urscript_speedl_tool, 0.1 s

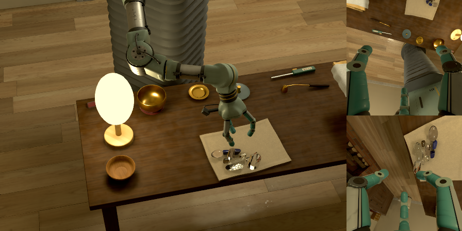R 241 1333 1060, 28 91 -30, 57 10 82, 66, tips 0 -47 147, 33 19 147, -33 19 147. L 311 925 1493, 0 100 0, -54 0 -84, 142, tips 0 82 147, 71 -41 147, -71 -41 147. Camera 2244, 1 76 65, 100 -1 0

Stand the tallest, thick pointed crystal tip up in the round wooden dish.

speedl(in_tool([-0.042, 0.114, 0.183, 0.00, 0.00, 0.00]), a=5) # right
rq_move(150) # right
set_thumb([0.000, -0.009, 0.000]) # right
set_index([0.011, 0.001, 0.000]) # right
set_middle([-0.011, -0.001, 0.000]) # right
speedl(in_tool([0.000, 0.000, 0.000, 0.00, 0.00, 0.00]), a=5) # left
rq_move(0) # left
set_thumb([0.000, 0.000, 0.000]) # left
set_index([0.000, 0.000, 0.000]) # left
set_middle([0.000, 0.000, 0.000]) # left
